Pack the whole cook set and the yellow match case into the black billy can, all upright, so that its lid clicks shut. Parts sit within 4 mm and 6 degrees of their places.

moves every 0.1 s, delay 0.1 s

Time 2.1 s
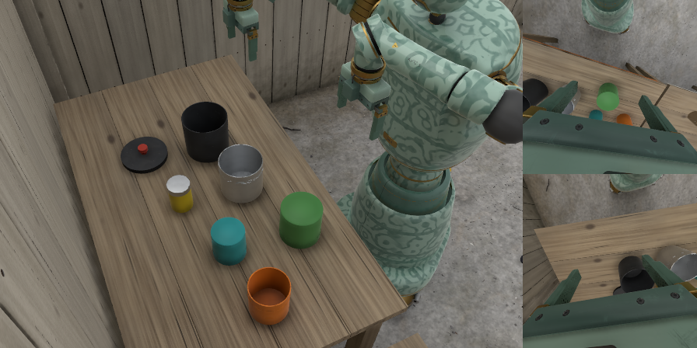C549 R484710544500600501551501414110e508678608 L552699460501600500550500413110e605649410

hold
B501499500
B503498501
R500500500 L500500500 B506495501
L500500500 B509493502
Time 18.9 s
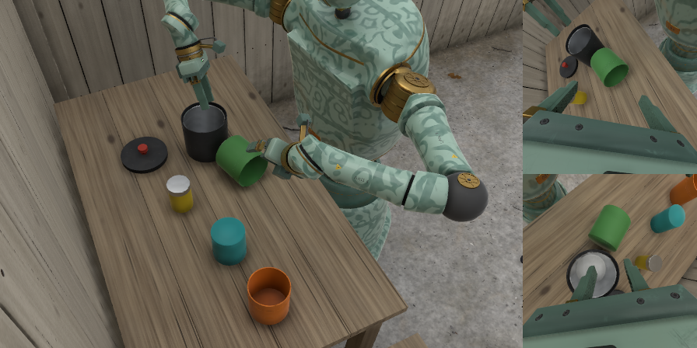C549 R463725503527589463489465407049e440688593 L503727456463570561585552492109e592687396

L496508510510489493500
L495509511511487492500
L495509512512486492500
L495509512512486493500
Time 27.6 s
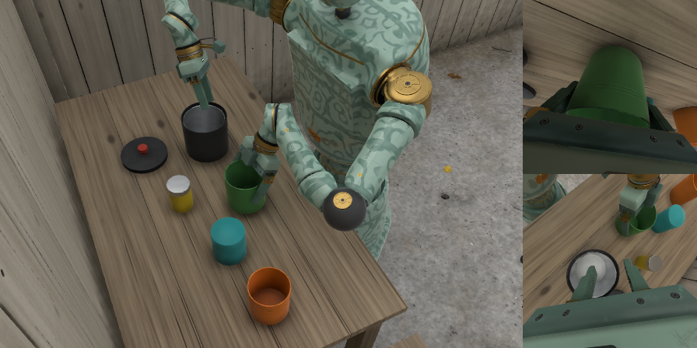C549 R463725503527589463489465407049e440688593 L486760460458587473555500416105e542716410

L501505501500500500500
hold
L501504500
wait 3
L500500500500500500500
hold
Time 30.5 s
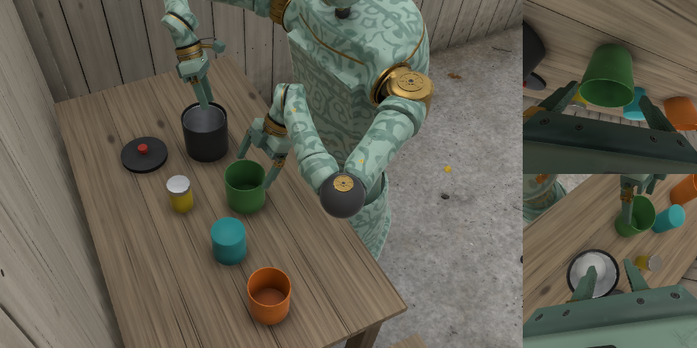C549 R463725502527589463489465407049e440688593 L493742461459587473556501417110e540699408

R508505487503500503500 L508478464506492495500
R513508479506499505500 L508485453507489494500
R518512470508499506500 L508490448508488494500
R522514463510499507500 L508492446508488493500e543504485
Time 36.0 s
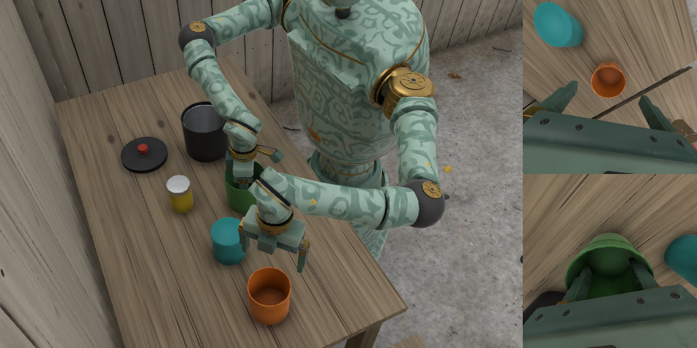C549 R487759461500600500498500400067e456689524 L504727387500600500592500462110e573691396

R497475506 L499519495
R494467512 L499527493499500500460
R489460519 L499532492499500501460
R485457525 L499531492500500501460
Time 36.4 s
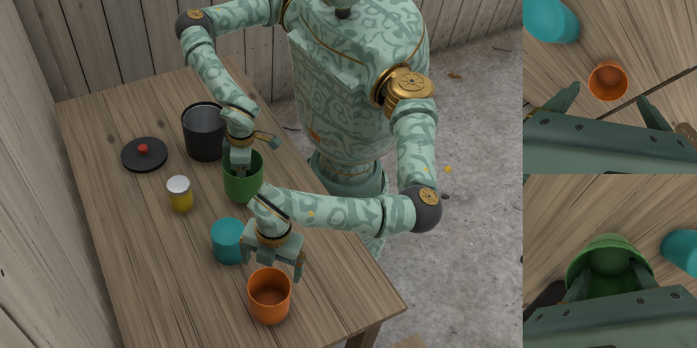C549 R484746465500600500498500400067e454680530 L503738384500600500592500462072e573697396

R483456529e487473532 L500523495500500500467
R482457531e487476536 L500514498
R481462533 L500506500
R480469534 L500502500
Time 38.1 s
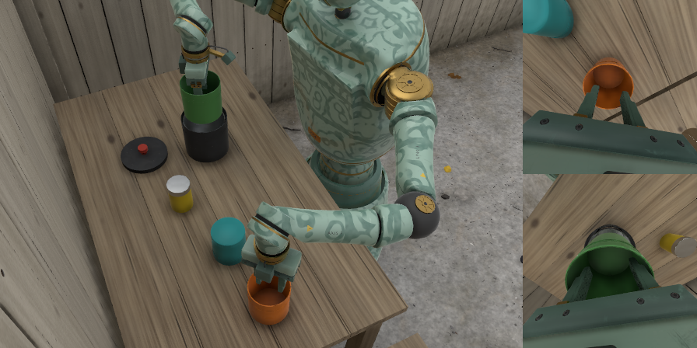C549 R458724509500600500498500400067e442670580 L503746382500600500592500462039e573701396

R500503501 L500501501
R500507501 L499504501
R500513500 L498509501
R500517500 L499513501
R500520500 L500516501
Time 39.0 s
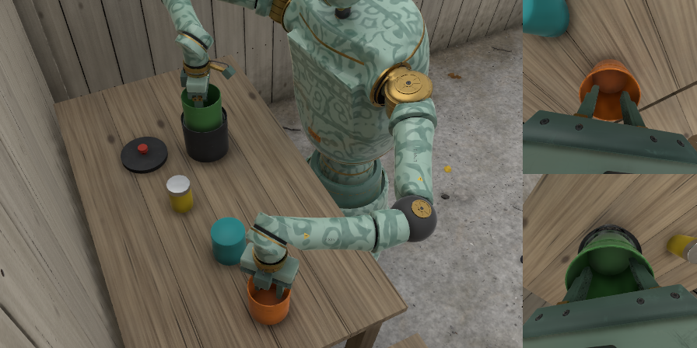C549 R458738509500600500498500400067e439680579 L502755383500600500592500462039e573706397

R501537500 L500514501
R501536500 L501511500
R500531500 L501507500
R500521501
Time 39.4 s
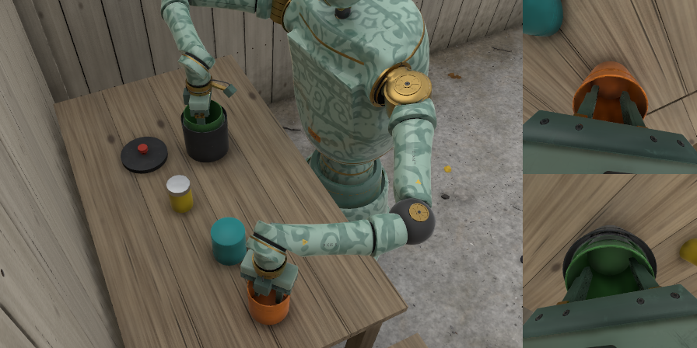C549 R458753509500600500498500400067e438689577 L502761383500600500592500462039e573709397

R501511501 L501500501500500500520
R501504501
L500499500
hold
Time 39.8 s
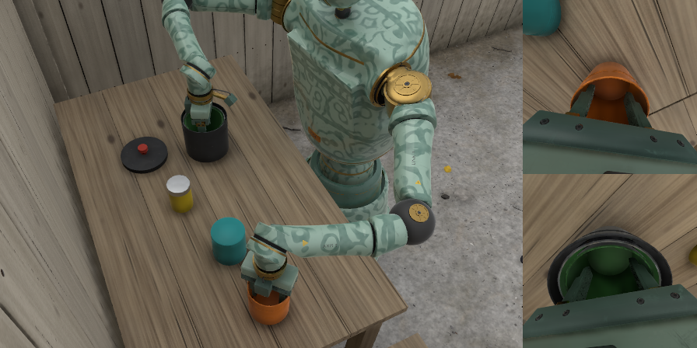C549 R458758509500600500498500400067e438690577 L502761383500600500592500462056e573709397

hold
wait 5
R501501500500500500490 L501494501
R501500500500500500490 L500487502
R500495500500500500490e500501501 L498477507
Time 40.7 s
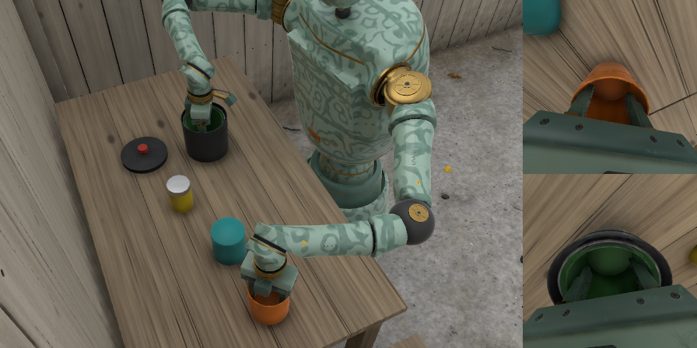C549 R458758509500600500498500400057e438691577 L502760383500600500592500462056e573708397

R500486501500500500492 L496469513
R500475501 L493462522
R501464501 L490460530
R498457503 L488462536
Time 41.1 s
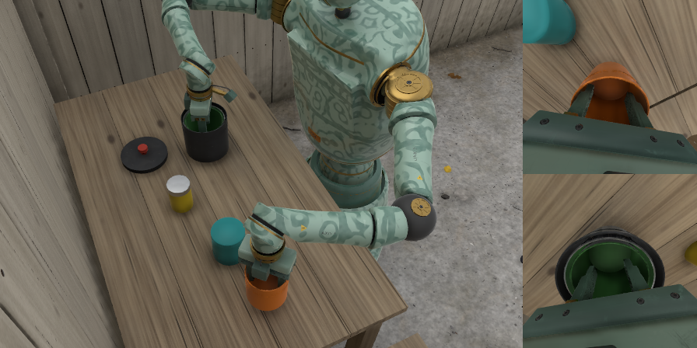C549 R458751509500600500498500400049e438685578 L500747390500600500592500462056e571700396

R495457507 L487466539
R488464515 L485473543e481485503
R480473523 L484479546e478488505
R472484532 L483487549
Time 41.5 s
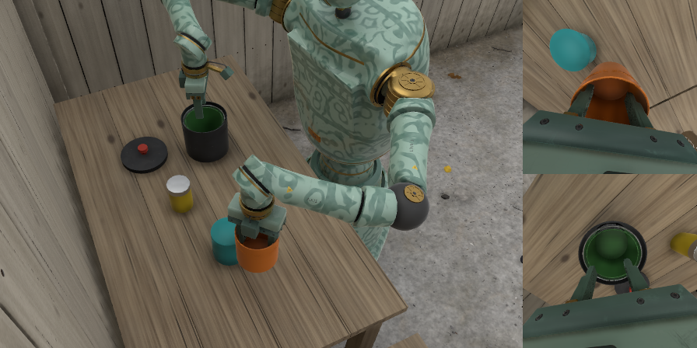C549 R455736512500600500497500400049e440678583 L495735404500600499592500462056e566694397

R467490538 L482490552
R465494541 L482493553
R464495541 L481494553
R464495541 L482494552e466492516
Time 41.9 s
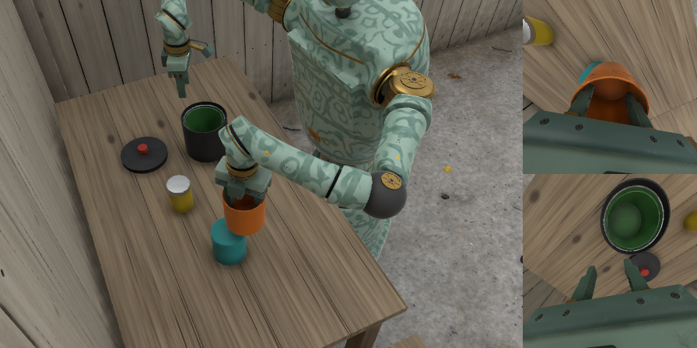C549 R440730529500600500498500400049e445680603 L486730428500600499592499462056e551688402

R464495541 L482494552e466493518
R464494541 L482494552e466491521
R465494541 L481494552e465490525
R469495537 L481493553e466490528
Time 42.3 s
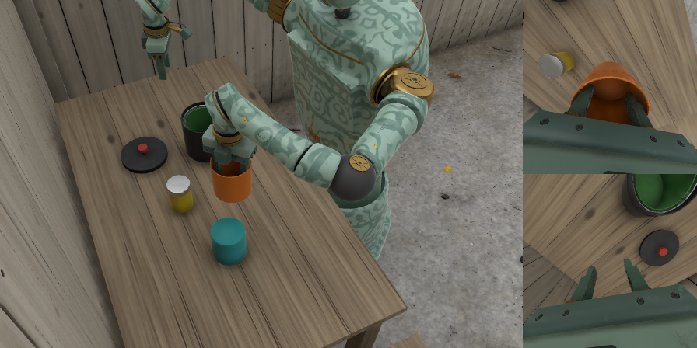C549 R427729544501600500498500400049e448682612 L479728447501600500592499462056e540685408

R475497530 L482494552e466492531
R482498520 L482494552
R489498512 L482495552
R495498506 L481494552500500501500
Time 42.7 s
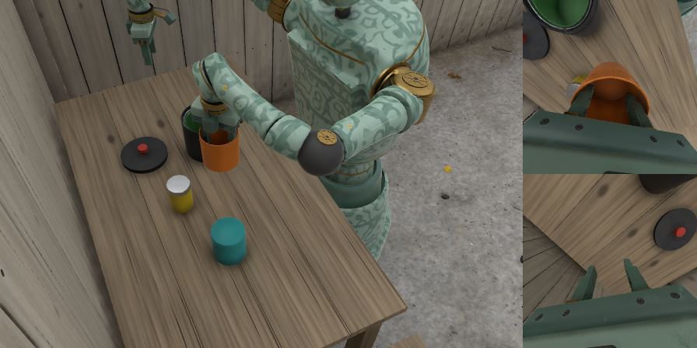C549 R416727557501600500498500400049e452684618 L471726472501600500592499462056e522680426

L482496552e473494542
L482497552e475498544
L482499550e478500545
L484501543e483503540
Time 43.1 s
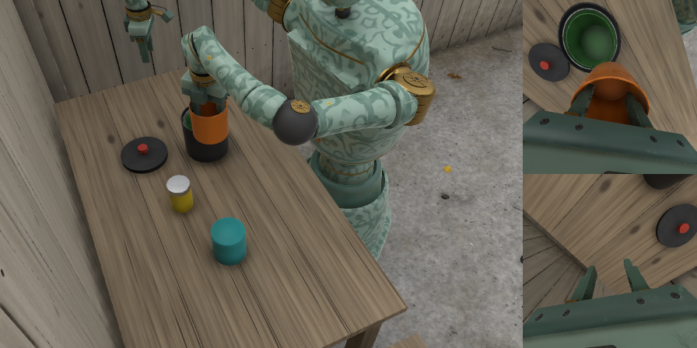C549 R415727558500600500498500400049e452684618 L463724494501600500592499462056e512678444

L487503535e488504533
L492504523
L495503512
L498502504
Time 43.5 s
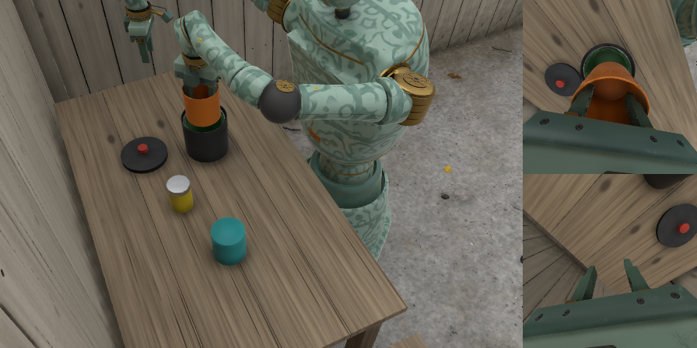C549 R415727558500600500498500400049e452685618 L459726506501600500592499462056e508679454

hold
hold
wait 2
L501500502
L501501503
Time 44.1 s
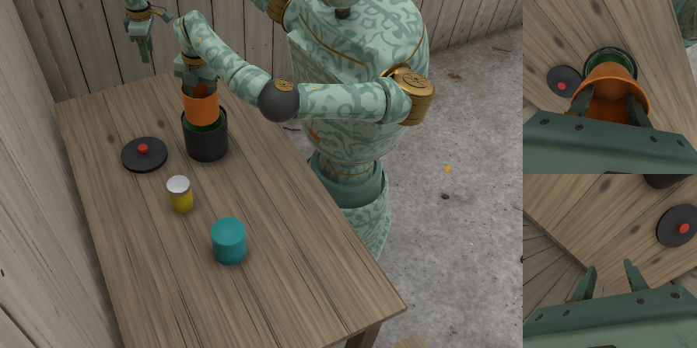C549 R415727558500600500498500400049e452685618 L458727507500600500592500462056e508680455

L501504504
L502508505
L502513504
L501516502
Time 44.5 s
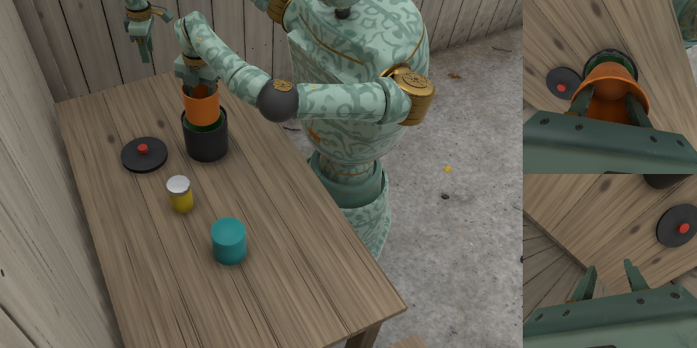C549 R415727558500600500498500400049e452685618 L458729509500600500592500462056e507682456

L500519500
L500520500
L501523500
L501526500
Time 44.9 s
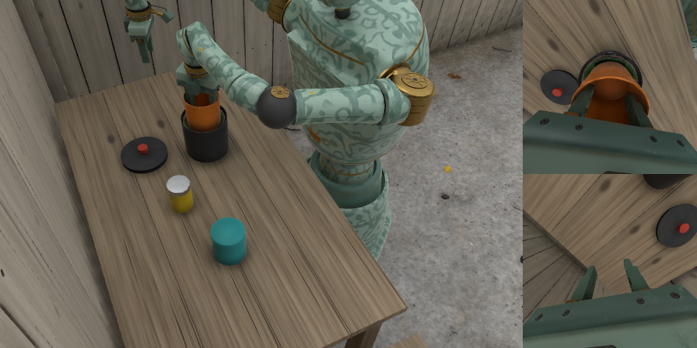C549 R415727558500600500498500400049e452685618 L458738510500600500592500462056e507687455

L501531499
L500536499
L500534500e501526500
L501529500e501524501
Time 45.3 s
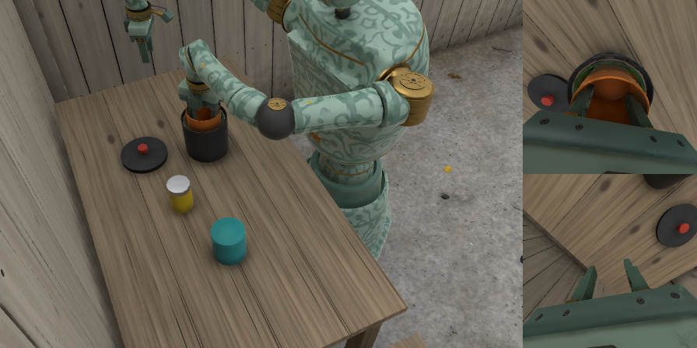C549 R415727558500600500498500400049e452685618 L458749509500600500592500462056e506694455

L501520500
L501511500
L500504500
hold
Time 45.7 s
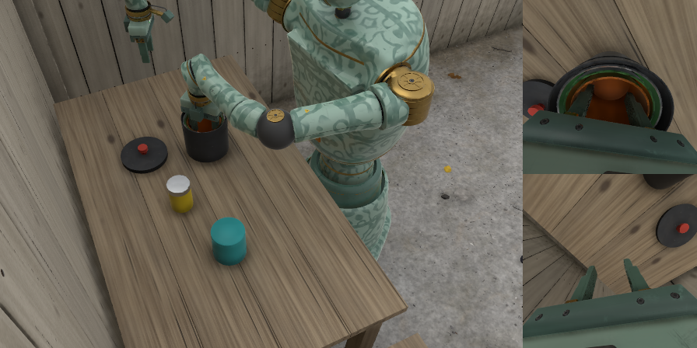C549 R415727558500600500498500400049e452684618 L458758509500600500592500462056e507701455

hold
hold
hold
L501502500500500500490
L501502500500500500490
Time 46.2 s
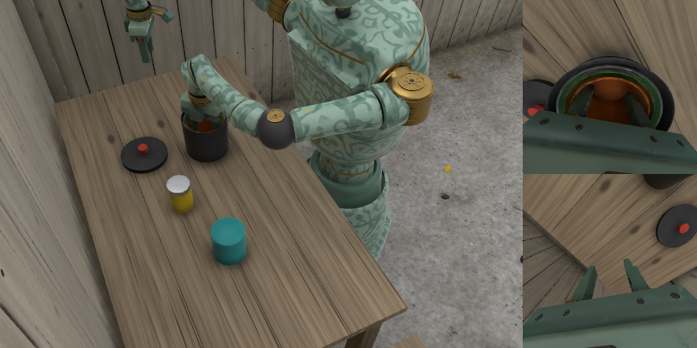C549 R415727558500600500498500400049e452684618 L458759509500600500592500462046e507701455

L500500500500500500493
hold
hold
hold
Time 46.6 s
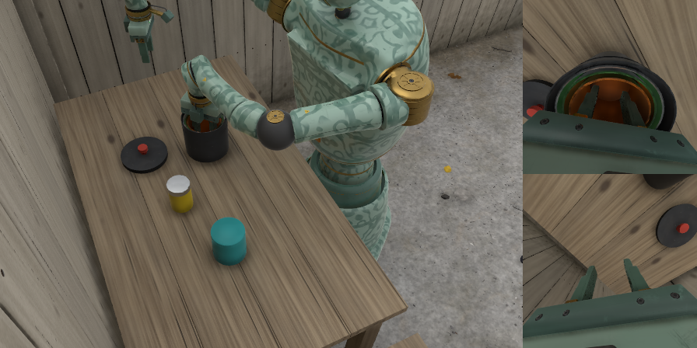C549 R415727558500600500498500400049e452684618 L458759509500600500592500462039e507701455

L501496501
L501490501
L501479500
L501467500
L501459497
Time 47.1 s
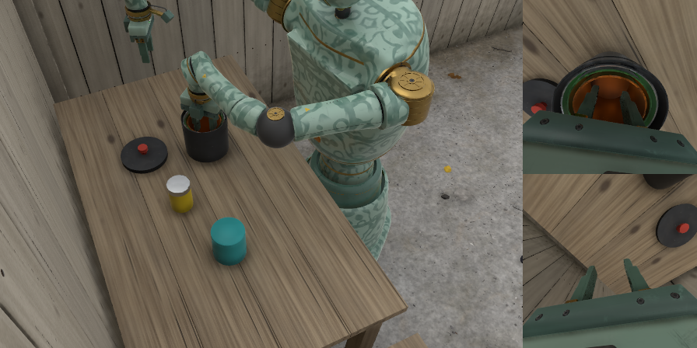C549 R415727558500600500498500400049e452684618 L458753509500600500592500462039e507696455

L502457493
L505463484
L508476471
L510489459500500500540e513497464
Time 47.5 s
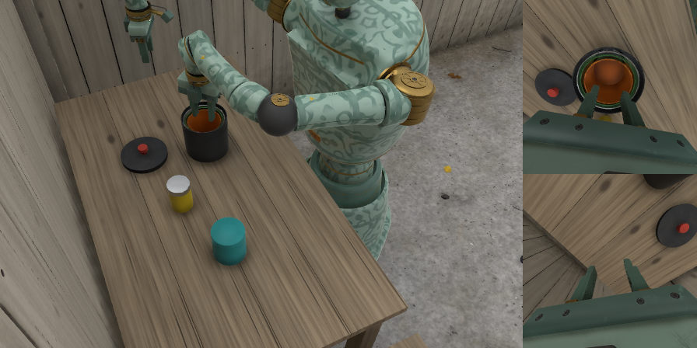C549 R415727558500600500498500400049e452684618 L459738506500600500592500462039e508687452

L511499450500500499540
L513505446500500499540
L513507445500500500525
L514507444e526511460
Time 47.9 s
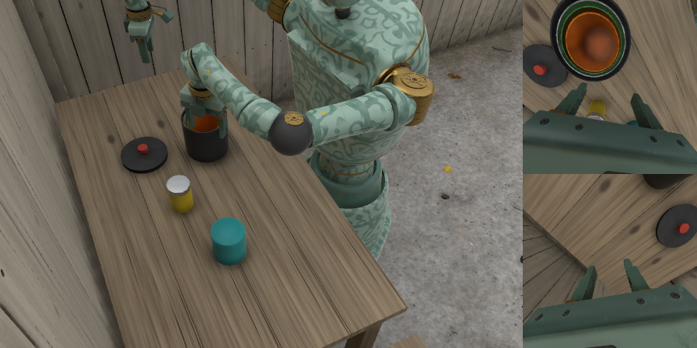C549 R415727558500600500498500400049e452684618 L464737484500600500592500462096e517687430

L513507445e527512464
L513507444e528511467
L513507445e529510470
L513507446e528509474
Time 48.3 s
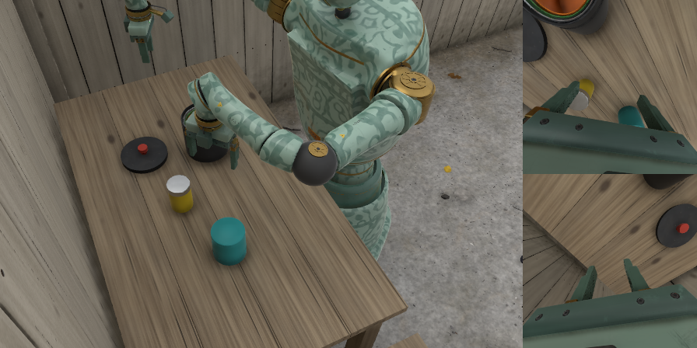C549 R415727558500600500498500400049e452684618 L469740460499600500592501462104e530692416

L513507445e529509476
L513507445e528510479
L513507445e527510482
L512507449e524509486
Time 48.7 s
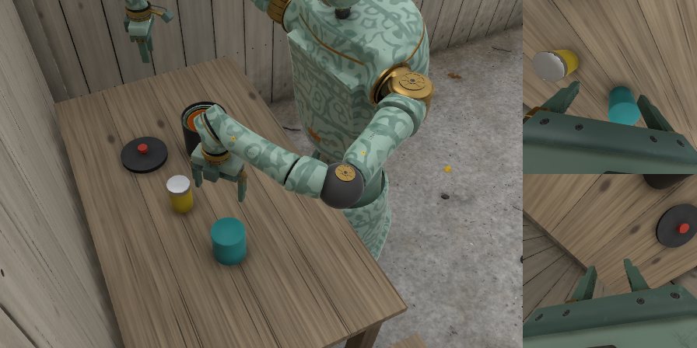C549 R415727558500600500498500400049e452685618 L474743437499600500592501462104e542697406

L510508457e520508490
L507507469e513507494
L505507481
L503504490
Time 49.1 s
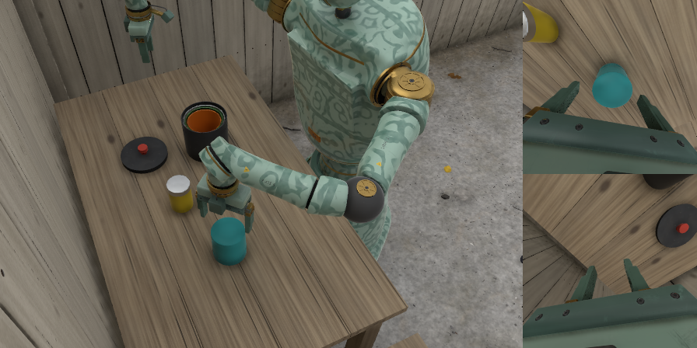C549 R415727558500600500498500400049e452684618 L478746421500600500592501462104e549700403

hold
hold
hold
L500500500
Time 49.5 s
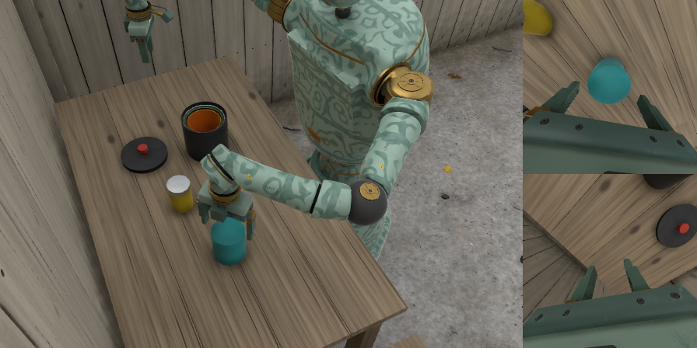C549 R415727558500600500498500400049e452684618 L478747419499600500592500462104e549700403

hold
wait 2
L500501502
L500503504
L500507504
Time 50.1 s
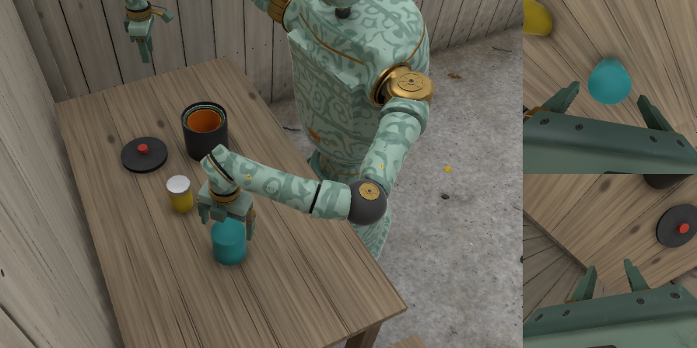C549 R415727558500600500498500400049e452684618 L478748420500600500592500462104e549701403

L500511503
L501514501
L501515501
L500515500
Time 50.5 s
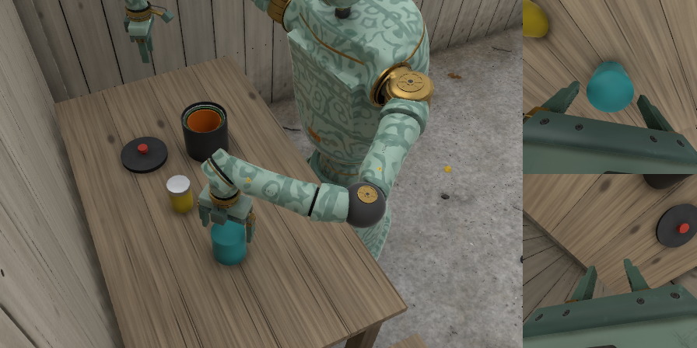C549 R415727558500600500498500400049e452684618 L478753420500600500592500462104e549704404

L500515500
L500512500
L501507500
hold
